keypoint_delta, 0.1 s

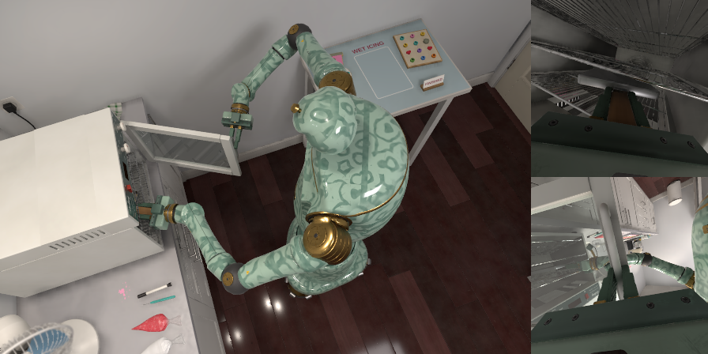R -212 1187 686, -19 25 -95, 98 0 -20, 12. L -547 1200 440, -98 11 13, -14 0 -99, 28. Base. Camera 1428, -7 91 42, 100 8 0

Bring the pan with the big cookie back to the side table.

R497501501510500498487501502 L537501485501493535506494513 B500500500
